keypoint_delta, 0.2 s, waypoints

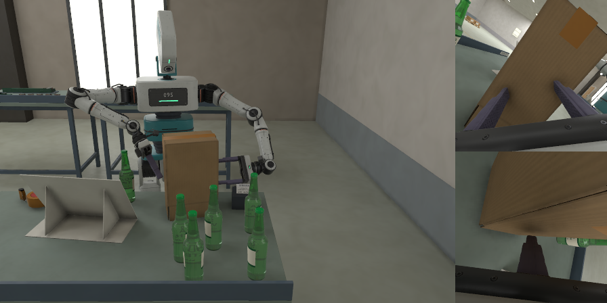R -302 658 1483, 50 76 -41, 22 -57 -79, 0. L -36 663 1553, -96 -1 -27, -19 -70 69, 100. Base. Camera 1592, 0 34 94, 100 -1 0

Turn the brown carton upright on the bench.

R507500502 L494500498500500499500500499 B500500500
